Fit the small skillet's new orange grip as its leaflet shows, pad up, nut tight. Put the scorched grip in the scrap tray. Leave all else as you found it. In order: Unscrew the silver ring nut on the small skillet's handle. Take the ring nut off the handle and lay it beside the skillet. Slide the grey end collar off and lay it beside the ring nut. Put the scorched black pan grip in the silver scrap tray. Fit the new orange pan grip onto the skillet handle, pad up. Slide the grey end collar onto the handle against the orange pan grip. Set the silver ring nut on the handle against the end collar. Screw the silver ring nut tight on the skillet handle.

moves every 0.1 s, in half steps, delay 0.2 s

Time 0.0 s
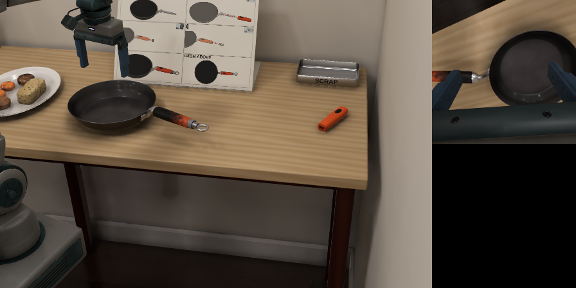C534 R428668585500600499411500546110e375602515

hold
B500500498
B500500493
B500500485
B500500476
B500500468
B500500461
R502500498 B500500455
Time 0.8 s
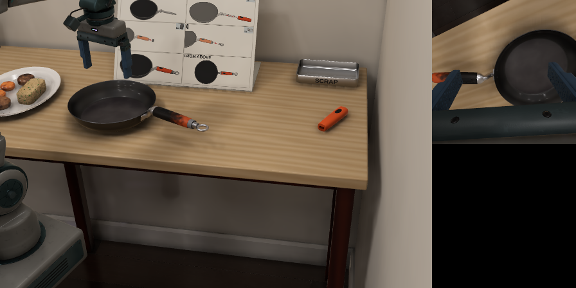C534 R431668583500600499413500549110e375602515

B500500449
B500500443
B500500437
B500500431
B500500426
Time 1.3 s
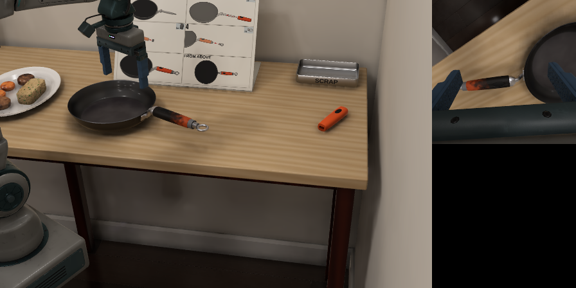C534 R442668573500600500421500562110e377602514

B500500422
B500500419
B500500416
B500500414
R500500498 B500500412
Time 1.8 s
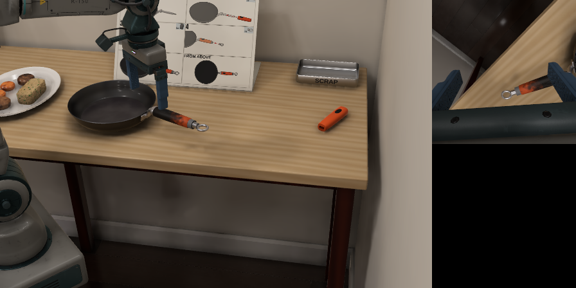C534 R460668548500600500442500581110e380602511

B500500412
B500500411
B500500412
B500500413
B500500415
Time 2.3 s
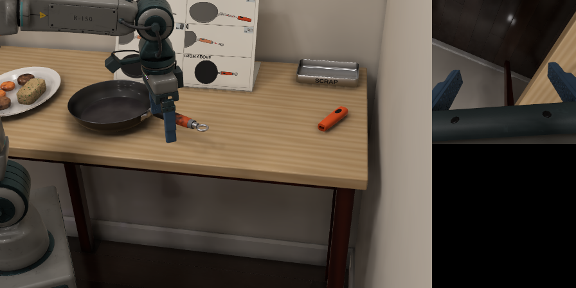C534 R469668517499600500470500595110e382602506

B500500417
B500500421
B500500425
B500500430
B500500434
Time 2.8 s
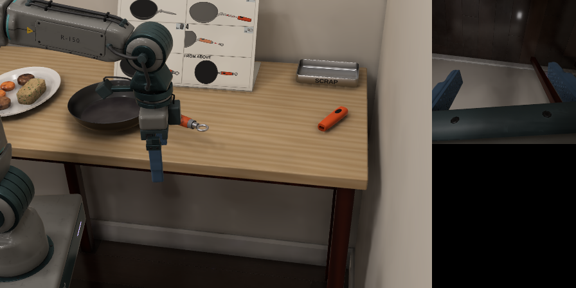C534 R469668486499600500500500600110e382602502

B500500440
R500500502 B500500447
B500500454
B500500460
B500500467
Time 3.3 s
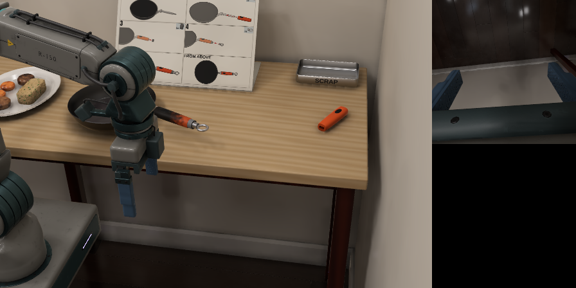C534 R463668463499600500523500597110e382602498

R502500500 B500500474
B500500482
R502500502 B500500490
B503500497
B512500500
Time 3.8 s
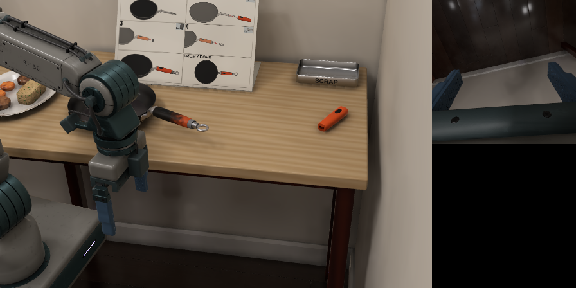C534 R458668453499600500534500594110e382602496

B527500500
B543500500
B554500500
R502500498 B557500500
B554500500
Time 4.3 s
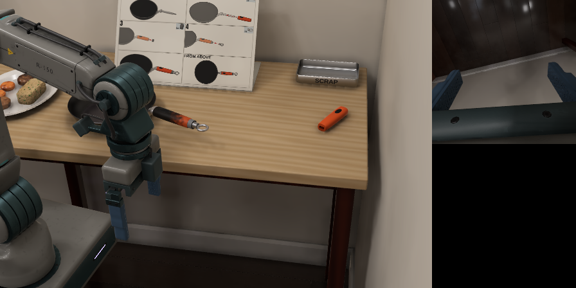C534 R467668449500600500535500594110e391602493

B546500499
B534500499
B517500500
B505500502
B500500507
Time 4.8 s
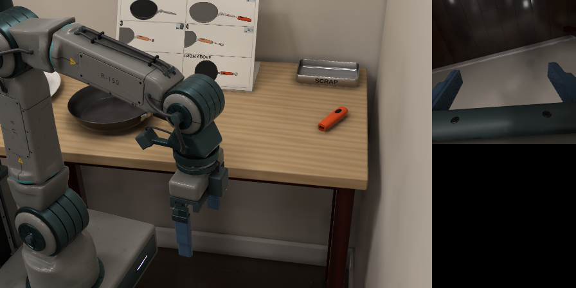C534 R491668439499600500535500594110e415602484

B501500514
B503500521
B505500527
B506500533
B507500539
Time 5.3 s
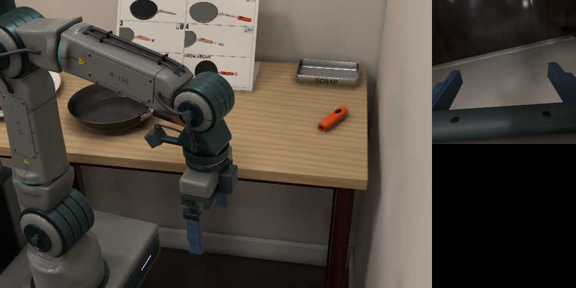C534 R494668442499600500532500595110e417602484

R500500502 B508500544
B509500549
B510500554
B511501560
B512501565
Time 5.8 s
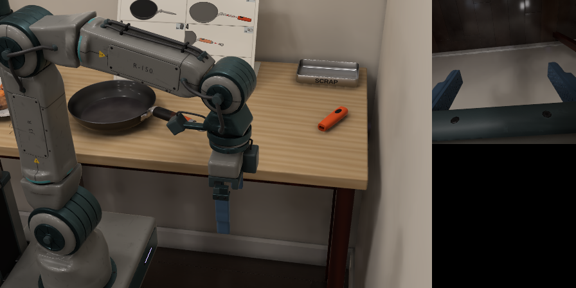C534 R504668455499600500518500598110e421602485

B513501569
B513501572
R502500500 B514501577
B514501580
R500500502 B515501583
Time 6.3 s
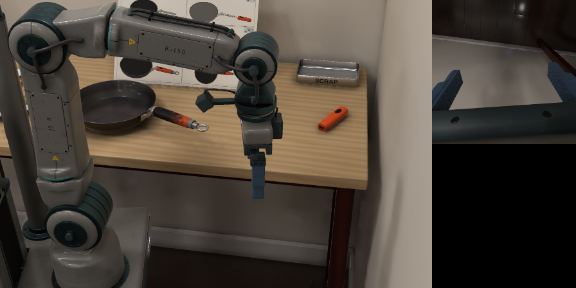C534 R515668478499600500494500600110e427602488

B515501585
B516501587
B516502589
B516502590
B516502590
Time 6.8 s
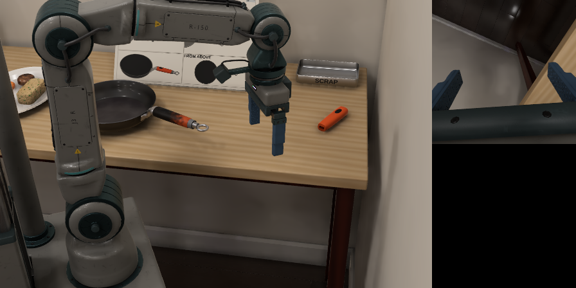C534 R521668511500600500465500594110e434602494

B516502589
B516502589
B516502588
B516502586
B516502583
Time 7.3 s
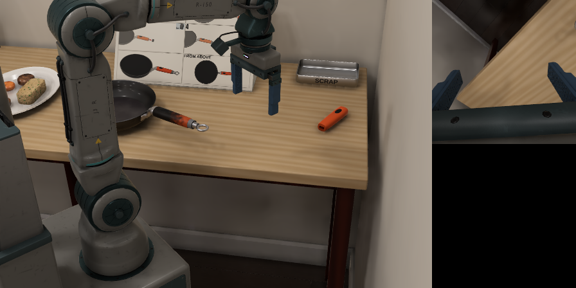C534 R516668546500600500437500577110e439602503

B515502581
B514502579
B513502576
B513502572
B513501568
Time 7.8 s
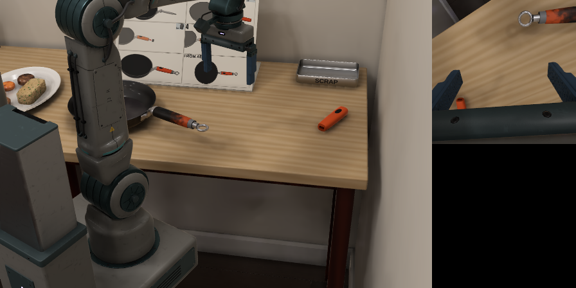C534 R501668576500600499416500555110e441602512

B512501564
B511501560
B509501556
R502500500 B508501551
B508501546
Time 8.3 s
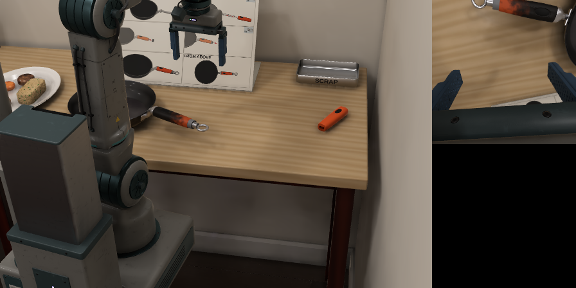C534 R483668597500600499405500533110e441602519

B507501540
B506501533
B505501527
B504501522
B502501516
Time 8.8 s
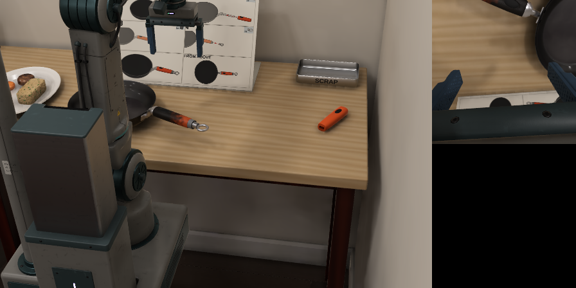C534 R469668607500600499401500517110e440602524

R502500498 B501501509
hold
hold
hold
R507508485489516506460 B500500500
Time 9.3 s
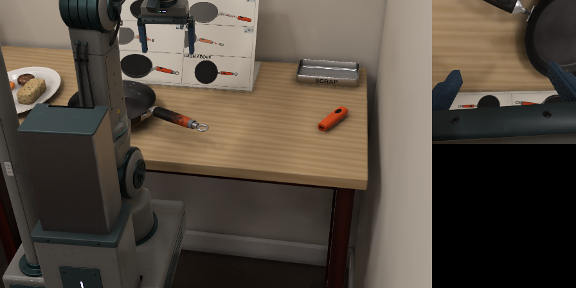C534 R465668610500600499401500512110e439602526

R515516468475534511460
R522524455464550517468
R521526447459558520500
R522526443456562524500
R522526445457562528500
